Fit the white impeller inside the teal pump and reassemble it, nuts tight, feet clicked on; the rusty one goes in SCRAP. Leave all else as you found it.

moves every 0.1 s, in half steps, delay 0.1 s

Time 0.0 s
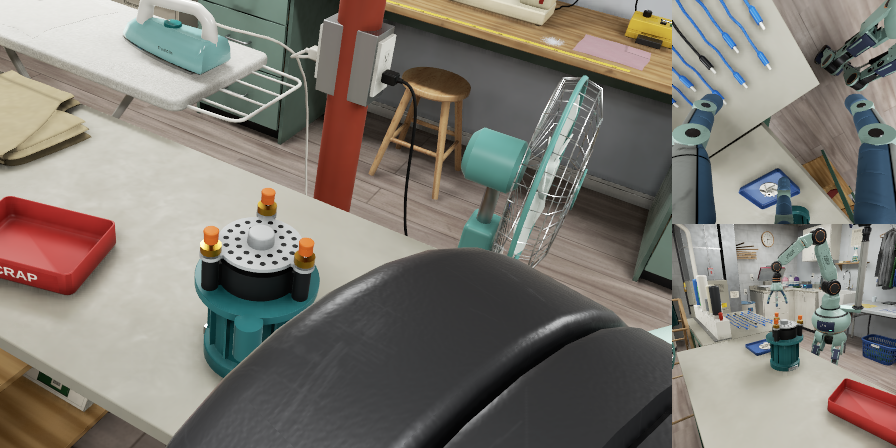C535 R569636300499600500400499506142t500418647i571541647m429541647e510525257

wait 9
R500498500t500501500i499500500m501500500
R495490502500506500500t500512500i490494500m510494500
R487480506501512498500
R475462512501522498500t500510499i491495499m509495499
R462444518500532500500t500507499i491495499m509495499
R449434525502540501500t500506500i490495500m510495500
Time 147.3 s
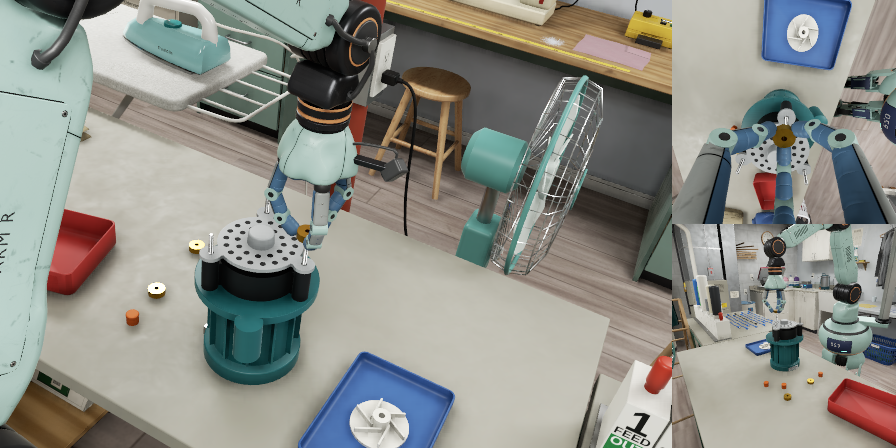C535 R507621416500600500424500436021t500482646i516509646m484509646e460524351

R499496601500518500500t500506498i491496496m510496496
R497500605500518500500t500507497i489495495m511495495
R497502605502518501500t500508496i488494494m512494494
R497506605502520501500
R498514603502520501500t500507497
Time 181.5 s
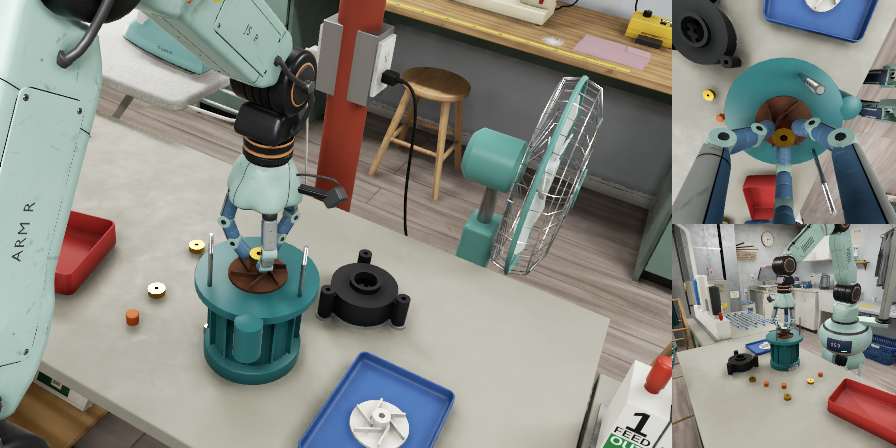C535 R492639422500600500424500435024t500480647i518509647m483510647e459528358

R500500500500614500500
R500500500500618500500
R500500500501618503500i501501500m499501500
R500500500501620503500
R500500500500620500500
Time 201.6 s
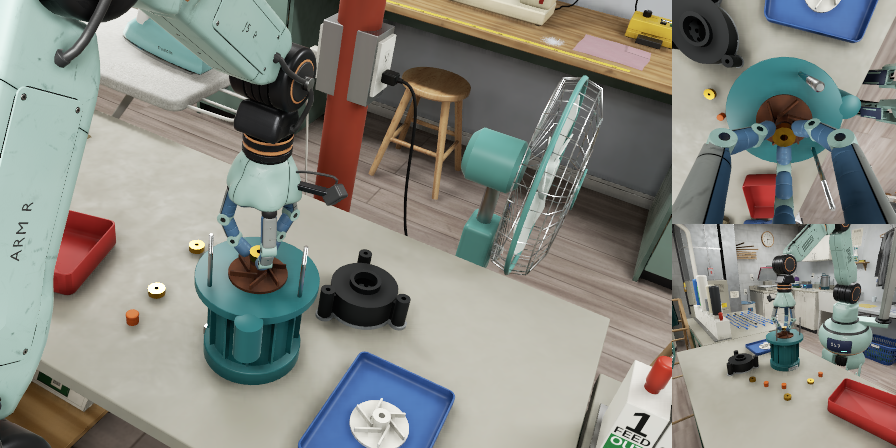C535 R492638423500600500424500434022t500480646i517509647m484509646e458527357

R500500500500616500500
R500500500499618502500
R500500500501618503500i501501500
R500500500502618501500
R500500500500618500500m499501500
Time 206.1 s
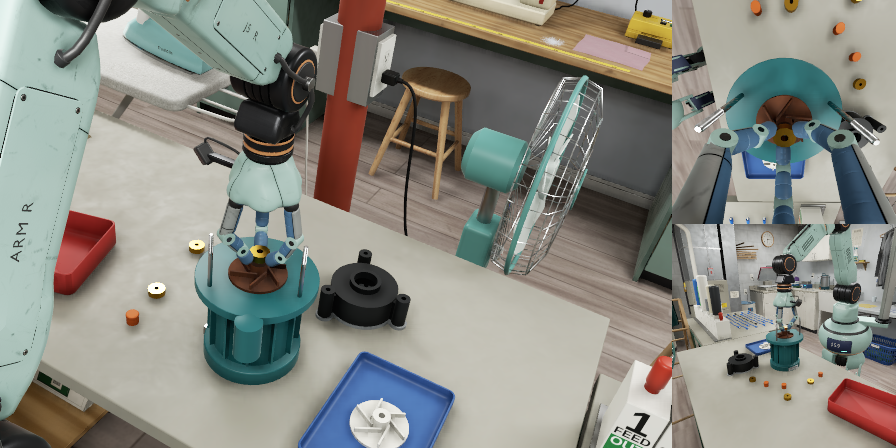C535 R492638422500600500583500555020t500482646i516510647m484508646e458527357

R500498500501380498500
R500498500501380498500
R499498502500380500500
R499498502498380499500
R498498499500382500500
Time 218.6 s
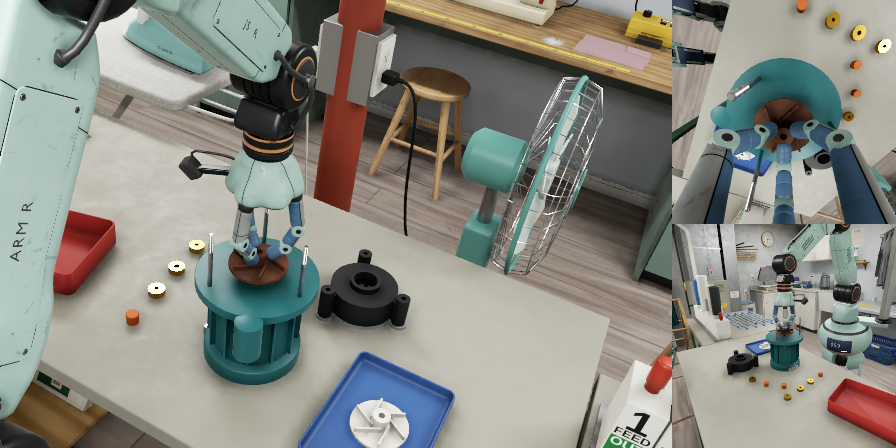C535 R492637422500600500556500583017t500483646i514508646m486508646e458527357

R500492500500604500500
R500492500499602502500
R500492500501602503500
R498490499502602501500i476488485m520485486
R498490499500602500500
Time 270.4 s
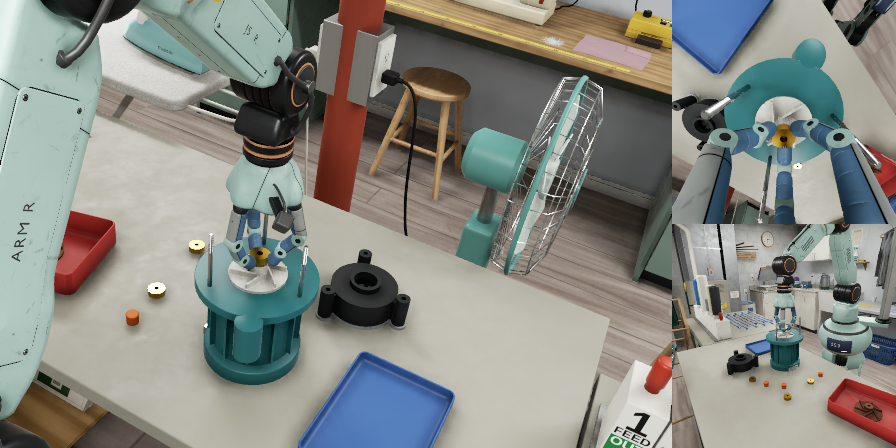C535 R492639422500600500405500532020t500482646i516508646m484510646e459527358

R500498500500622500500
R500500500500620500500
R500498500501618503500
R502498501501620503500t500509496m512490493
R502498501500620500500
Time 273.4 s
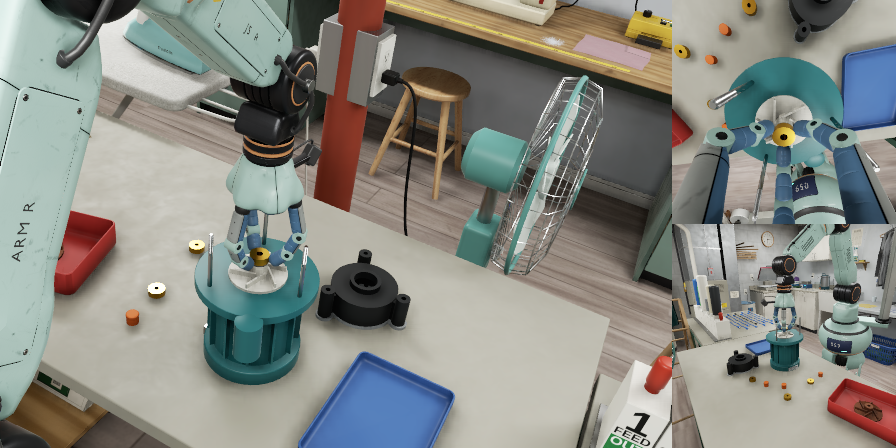C535 R492639422500600500539500408027t500478646i518511647m481510647e459528358

R500500500500380500500i501501500
R500500500500380500500i502501500
R500500500500382500500t500499500
R500500500500382500500
R500500500501382498500
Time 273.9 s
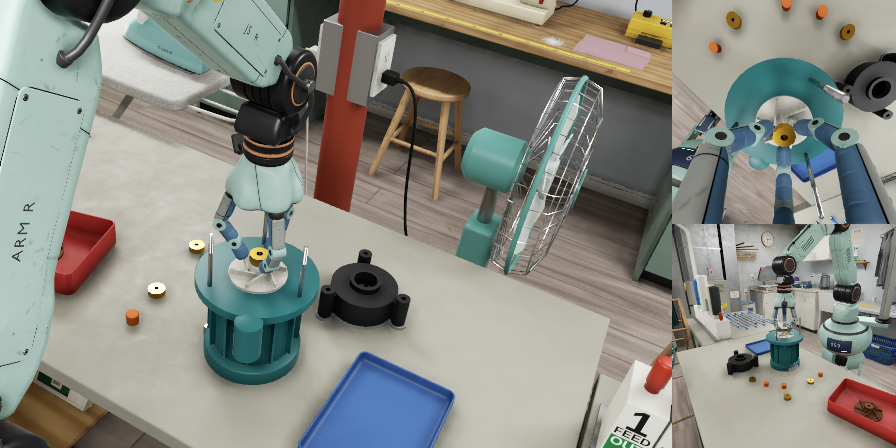C535 R492639422500600500600500505029t500478646i520512647m481511647e459527358

R500500500501382498500
R500500500498382499500
R502500501498382499500
R500500500500380500500
R500500500500382500500
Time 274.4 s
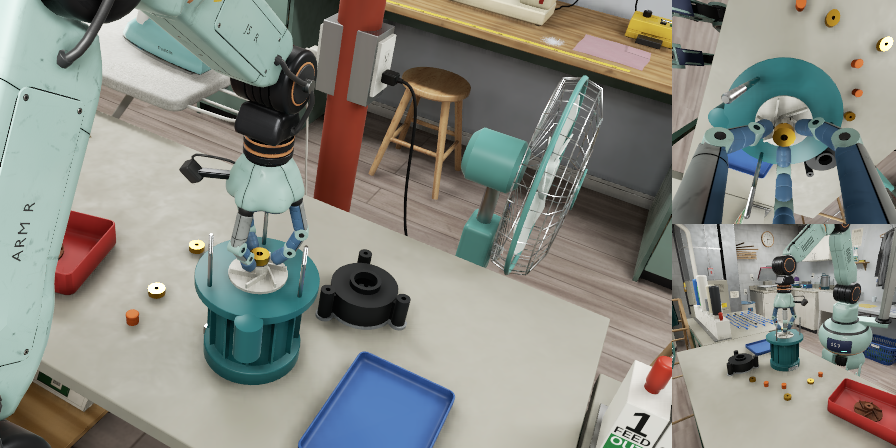C535 R492639422500600500540500592029t500477646i520512647m481511647e459528358

R500500500499380497500
R500500500499382497500
R500500500500382500500
R500500500500380500500
R500500500500382500500
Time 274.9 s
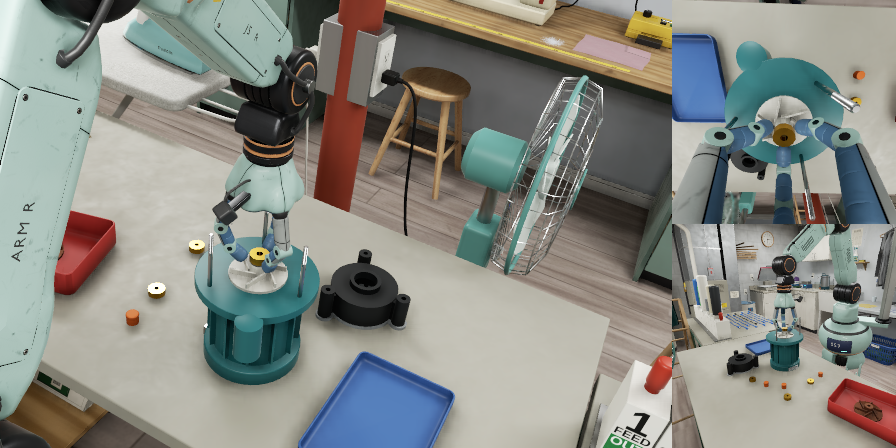C535 R492639422500600500436500577029t500477646i520512647m481511647e459527358

R500500500499380497500
R500500500499382497500
R500500500500382500500
R500500500500380500500
R500500500501380498500
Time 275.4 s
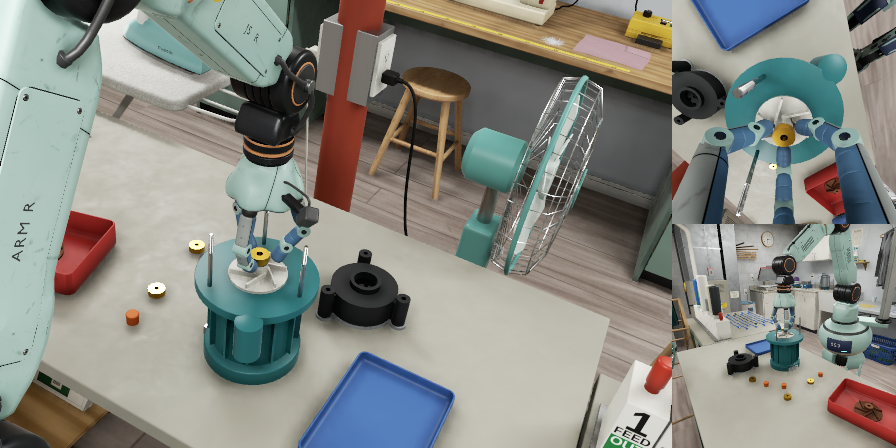C535 R492639422500600500401500488029t500477646i520512647m481511647e459528358

R500500500501388498500
R500500500500432500500
hold
R500500500500496500500
hold
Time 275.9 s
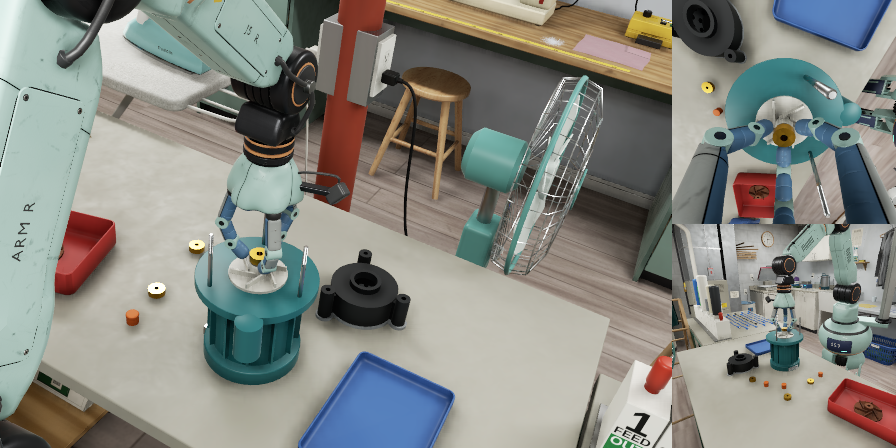C535 R492639423500600500436500423029t500477646i520512647m481511647e459528358

hold
R500500500500502500500t500505500i495497500m505498500
R500500500500506500500
R500500500500510500500t500505500i495497500m505497500
R500500500500518500500t500501500i499499499m502499499
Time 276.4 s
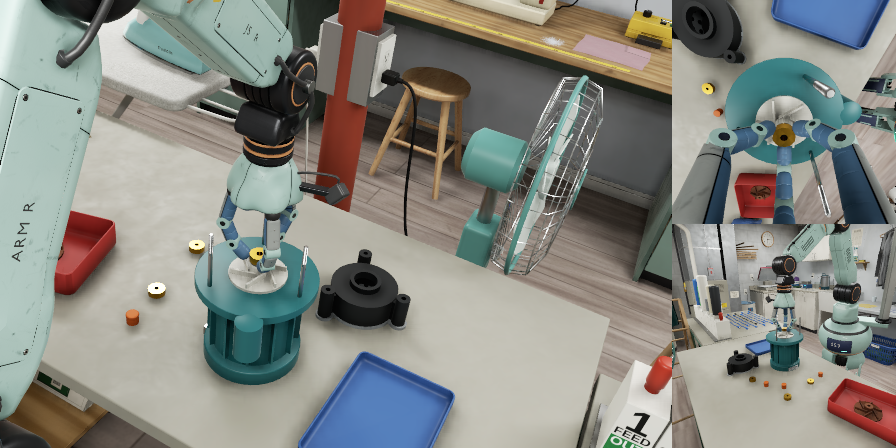C535 R492639423500600500435500424024t500480647i517510647m483510647e459527358

R500500500500556500500t500504498i494496497m506496497
R500500500500598500500t500509496i488494494m511493494
R500500500499616502500t500511495i486494493m513492493
R500500500499620502500t500511495i485494493m513491493
R500500500500620500500
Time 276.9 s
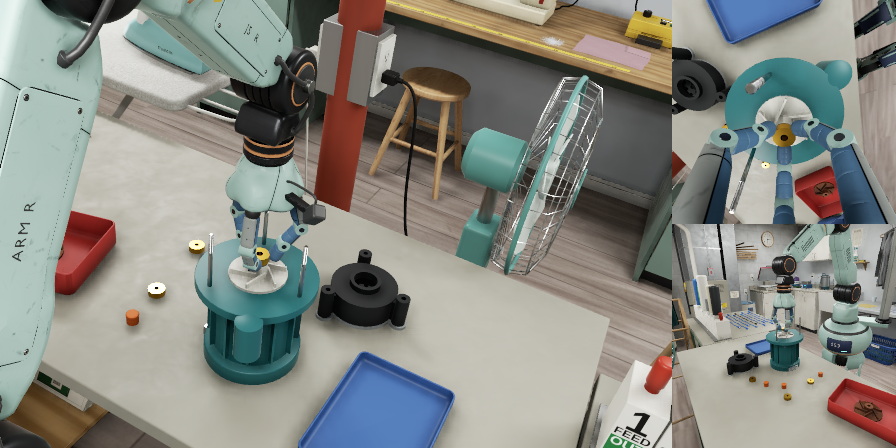C535 R492639423500600500401500488021t500481646i516508647m484509647e459528358

R500500500500620500500i485494493
R500500500502620501500
R500500500502620501500
R500500500499620502500
R499500502499620502500
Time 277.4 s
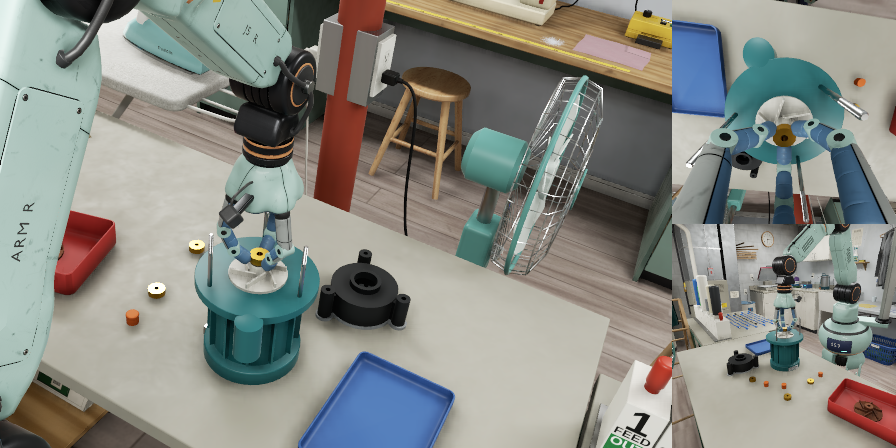C535 R492639422500600500446500584020t500482646i516508647m484509647e459527358

R500500500500620500500
R500500500502620501500
R500500500502620501500
R500500500500622500500
R500500500500622500500
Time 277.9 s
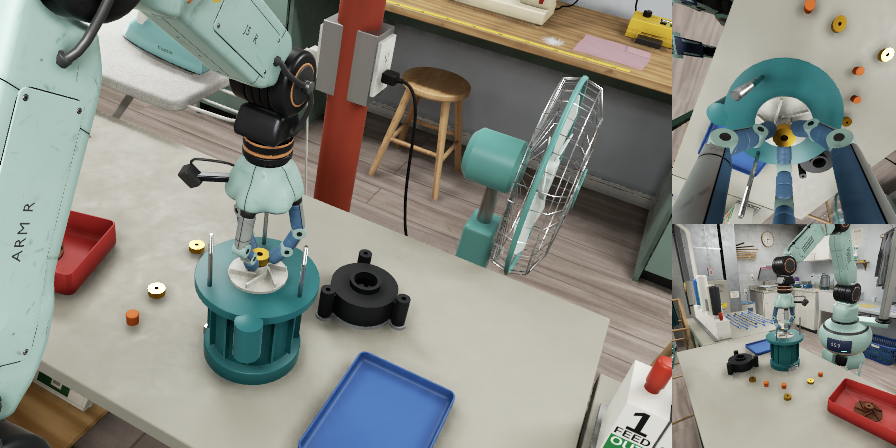C535 R492639422500600500552500586020t500482646i516508647m484509647e459528358

R500500500502620501500
R500500500501620503500t500509496i485498494m510490494
R500500500501620503500t500506497i487502495m507490495
R503500499500620500500t500507497i486503495m506487495
R501500498500614500500t500508497i484504495m507484494
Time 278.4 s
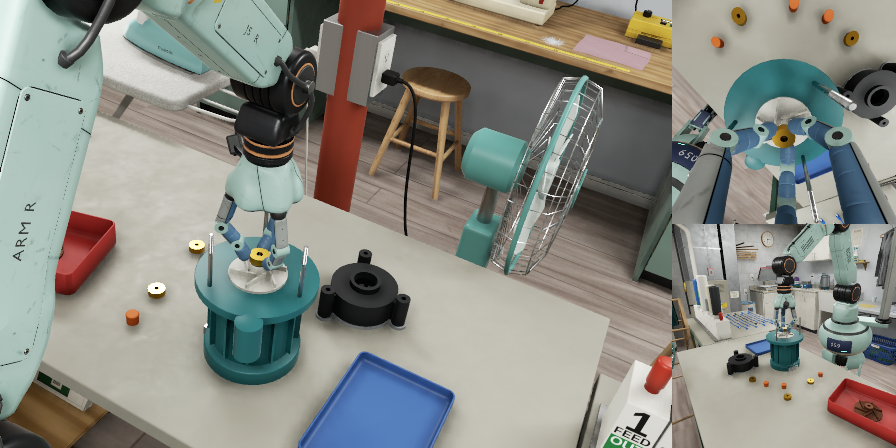C535 R492639423500600500600500491020t500482646i517505646m487514646e459528358

R500500500500588500500t500511495i485499493m506483493
R496500499500560500500m506481493
R496500499502544501500i491494495m506481493
R497500501502540501500t500512495i491492495m509486493
R499500502500540500500
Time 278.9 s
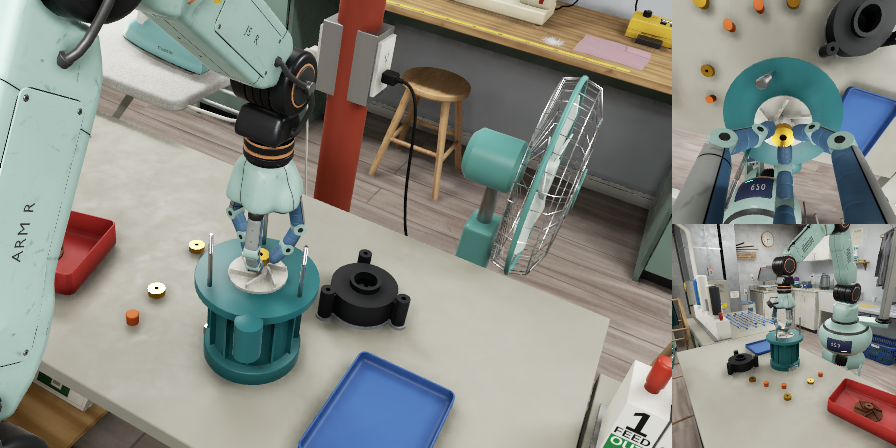C535 R492639422500600500573500431019t500481646i513511646m486510646e459528358

R499500502500540500500
R499500502500540500500i488494494m507485493
R500500500500486500500
R499500502500468500500
hold
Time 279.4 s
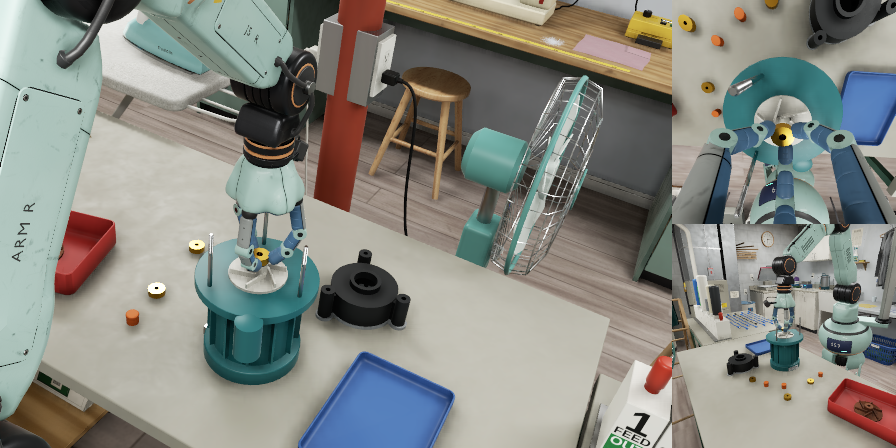C535 R492639422500600500563500423020t500480647i514510646m486510646e459528358

Ri490493495m507485494
hold
R498500499500524500500t500515493i489491494m510484492
R498500499500566500500
R499500502500574500500i488492493m510483492
R501500503500542500500t500515493i485494492
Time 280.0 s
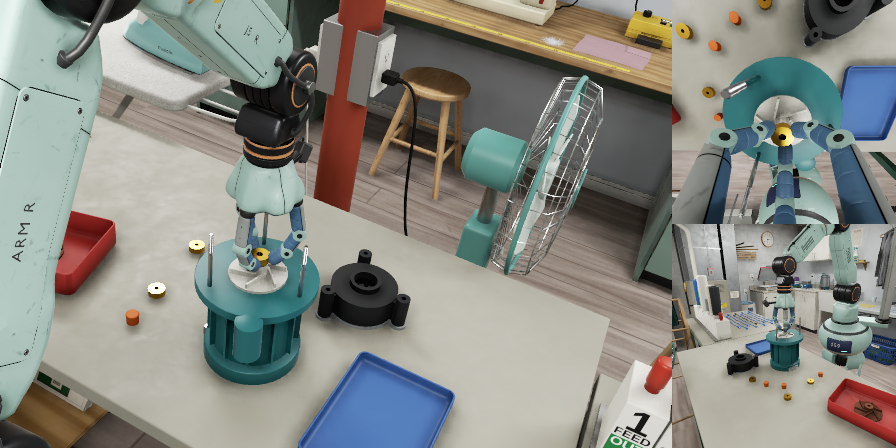C535 R492639422500600500554500416020t500480647i515509646m486510646e459527358

Ri482494491m511492493
hold
Rm513492493
R501502498500516500500i484494492m515491492
R501502498500540500500
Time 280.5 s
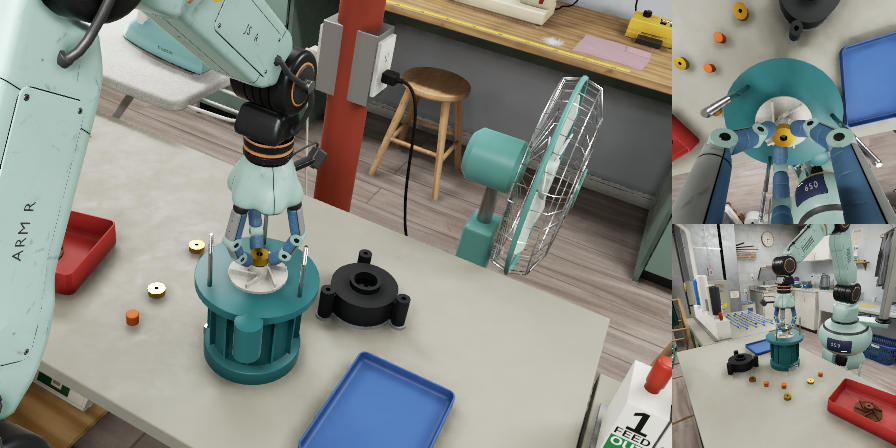C535 R492639422500600500530500404020t500481646i516507646m482505646e459528358

R501500498500544500500
R500500500500524500500i482497492m514490492
hold
Ri481499492m513488492
hold
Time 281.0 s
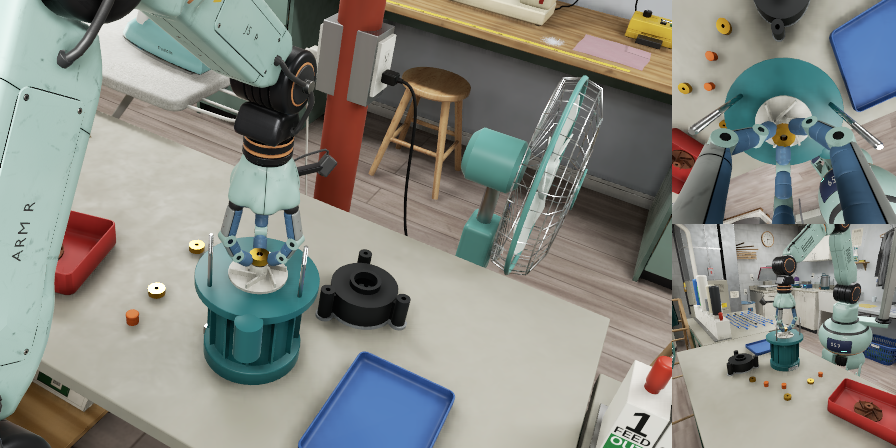C535 R492639422500600500506500400020t500482646i517505646m484508646e459528358

Rt500507497i491499497m507493497
Rt500499500i500499500m501500500
Rt500498500i502501500m498501500
Rt500497500i503502500m497502500
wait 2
Rt500499500i500503500m499501500
Rt500499500i500504500
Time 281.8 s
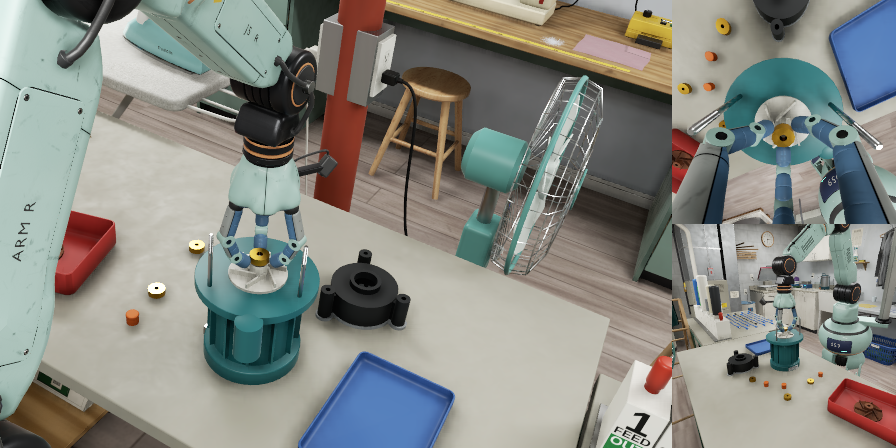C535 R492639422500600500506500400028t500478646i521506646m481510647e459528358

Rt500499500i500504500
Ri500503500
R500492500
R500480500m500501500
R501462498
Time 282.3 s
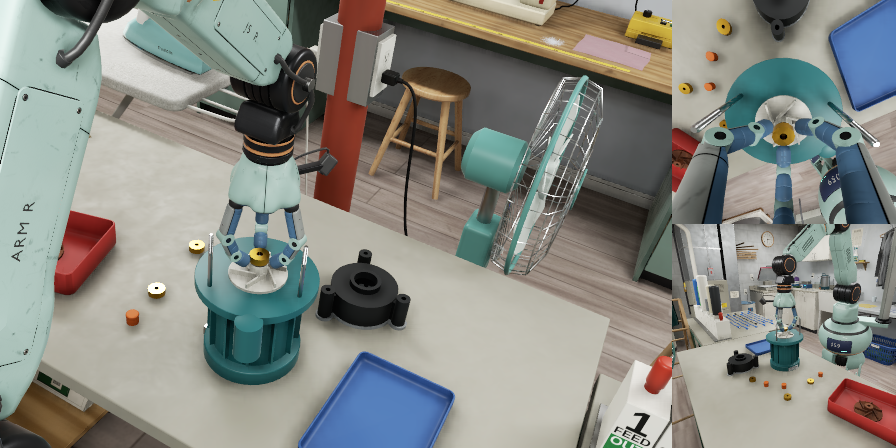C535 R492638422500600500506500400030t500477646i521511646m480511647e459527358

R501440498
R500436500
R500450500
R500472500
R500488500
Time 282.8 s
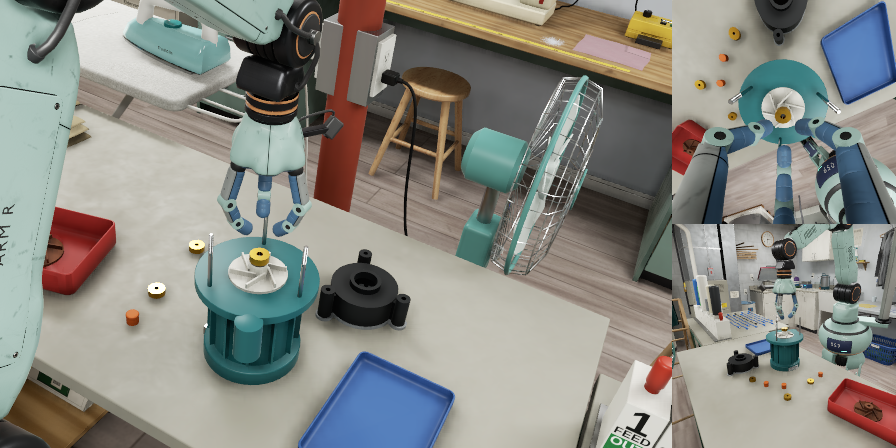C535 R492624422500600500506500400030t500477646i521511646m480512647e456524352

hold
hold
hold
R503490503500496500500t500488500i510506500m489506500
R512480508500490500500t500476500i520512500m479512500
R537484528500482500500t500467500i529517500m471517500
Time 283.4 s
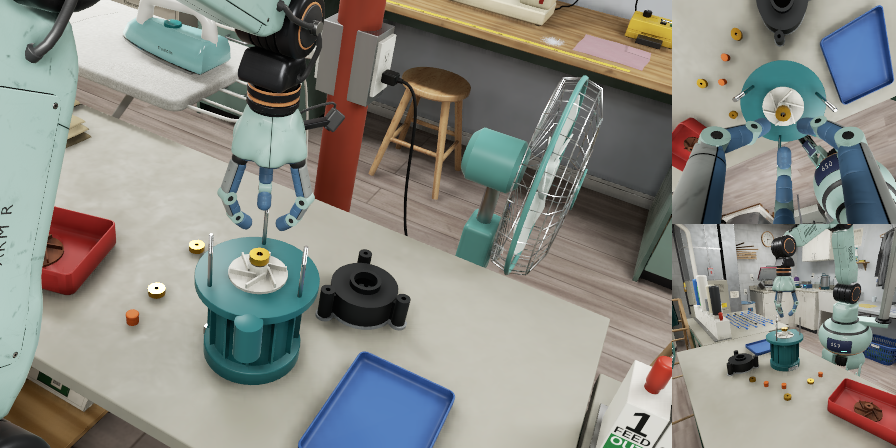C535 R493622423500600500508500400043t500470647i525514646m475515647e456524352

R563494545500476500500t500465500i532519500m468518500
R583498561500470500500
R590500565500468500500i512507499m488507499
R590502563501468498500
R588508563501466498500
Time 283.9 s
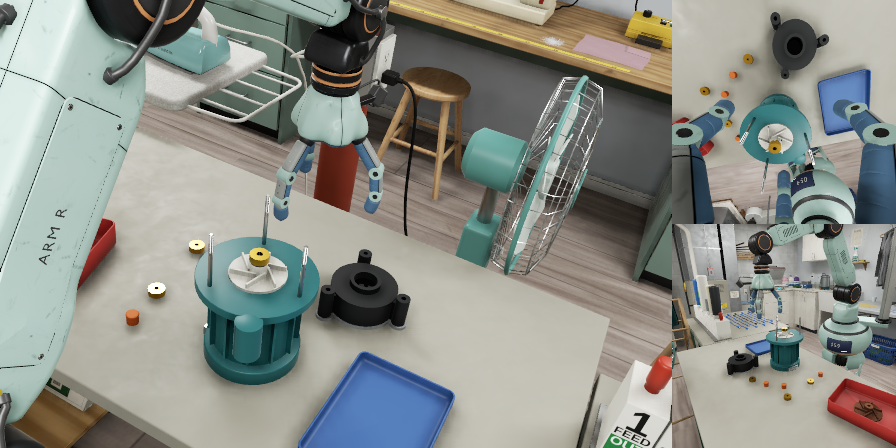C535 R510620435499600499530500405121t500431647i560534647m441534647e466532364

R581522558501464498500
R573538553503464499500
R556560541503462499500
R541578529501462498500
R524596517501464498500
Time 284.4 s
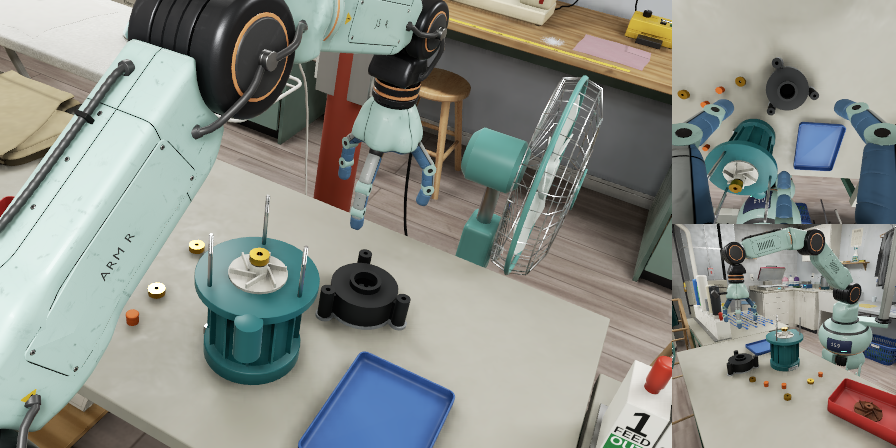C535 R531631449500600500563500422124t500430647i561535647m440535647e481551378

R510604508501466498500
R501602503502468501500
R499594502502472501500
R500570500501480498500
R500542500501488498500
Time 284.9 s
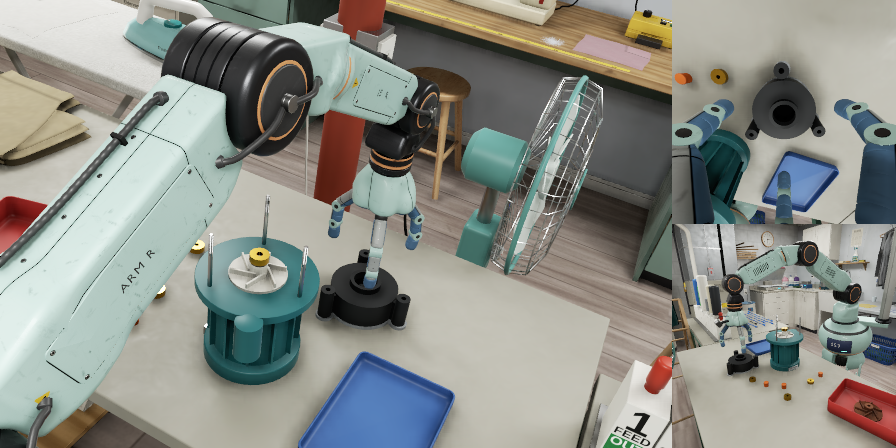C535 R534655451500600500582500442124t500430647i561535647m440535647e486562385

R500518500
hold
hold
hold
R498508499
R498518499
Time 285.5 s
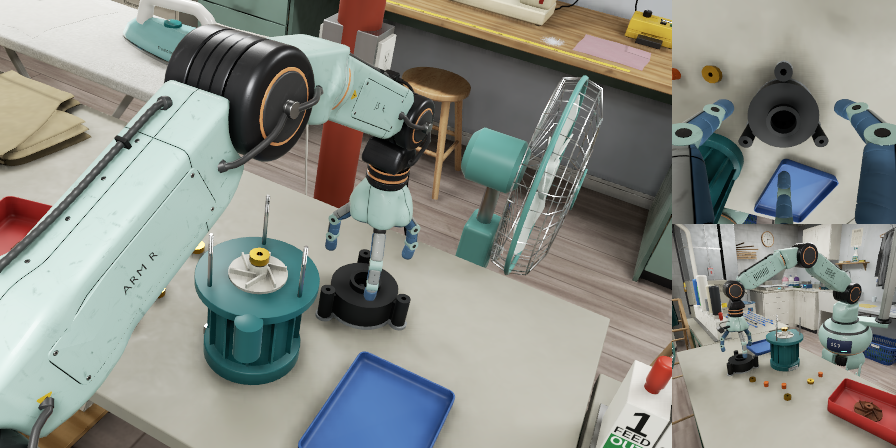C535 R534661451500600500585500447124t500430647i561535647m440535647e486564386

R499532502
R501542503
R500546500
R500544500
R500536500
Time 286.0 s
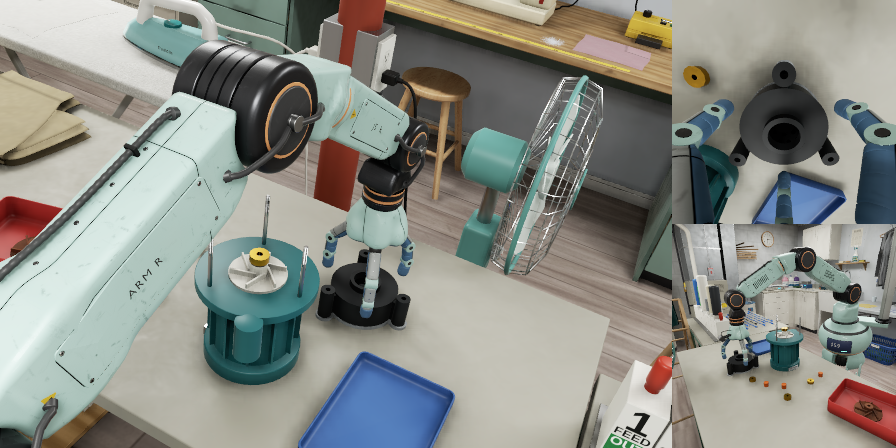C535 R534669451500600500585500447124t500430647i561535647m440535647e487568387

R500524500
R500512500
hold
hold
Rt500506500i495498500m503498500
hold
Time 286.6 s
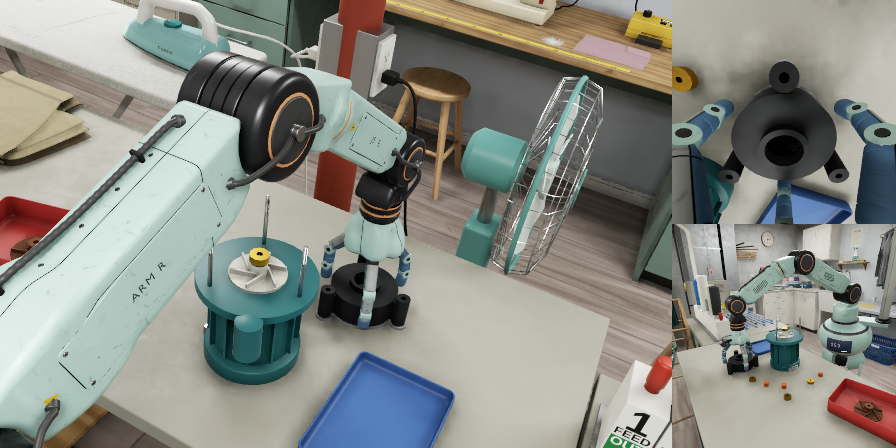C535 R534675451500600500585500447124t500430647i561535647m440535647e488571389

Ri495497500m503498500
Ri496497500m503498500
Ri495497500m504498500
Rt500501500i495497500m504498500
Rt500503500i495497500m504498500
Rt500503500i499500500m504498500
Rt500503500m504498500
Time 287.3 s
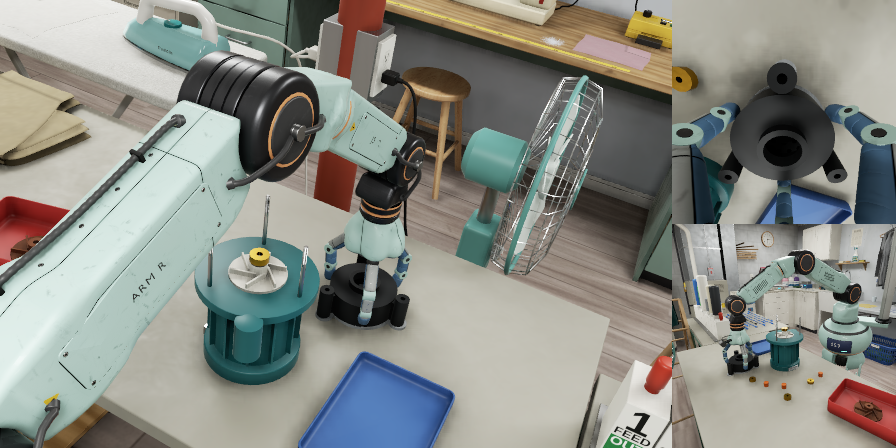C535 R534675451500600500585500447105t500438647i551529646m447531647e488571389

Rt500501500i497498500m502499500
Rt500505500i491494500m507495500
Rt500510500i485491500m513492500
R500498500t500512500i484491499m515491500
R500488500m515491500
R500474500
R500448500
R498426499
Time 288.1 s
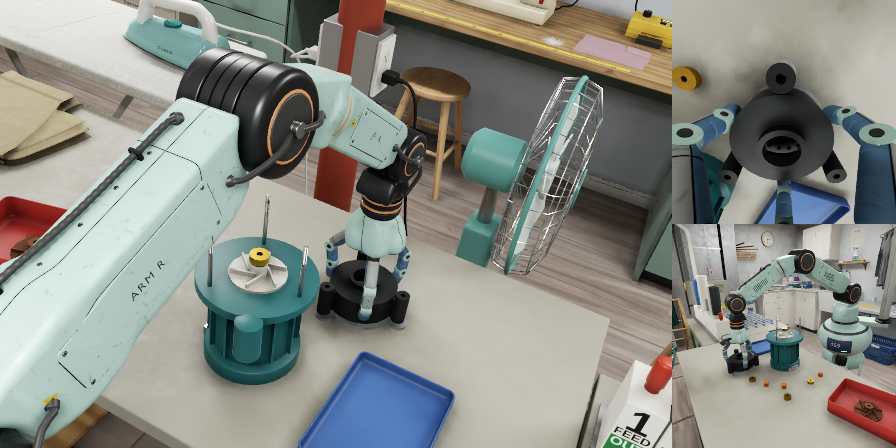C535 R534672451500600500585500447101t500439647i549528646m449529647e488570388

R498406499
R500398500
R500394500
R501396498
R499396497
